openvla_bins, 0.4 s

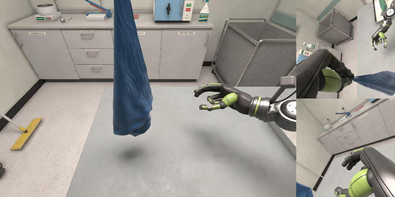R 172 3 467, -95 22 22, 1 -68 73, 49, tips 15 15 124, 24 79 125, 6 79 125, -10 40 66, -22 39 59. L -44 -225 208, -12 61 78, -86 33 -39, 0, tips 14 -42 125, 25 -47 125, 6 -48 125, -10 -43 56, -22 -42 51. Base. Head 0 42. Camera 1345, 0 -74 -67

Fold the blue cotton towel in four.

128 128 128 128 128 128 131 128 128 128 128 128 128 128 128 128 128 128 128 128 128 128 128 132 125 126 162 157 1 128 128 128 128 128 128 128 128 128 128 128 128 128 128 128 128 128 128 128 128
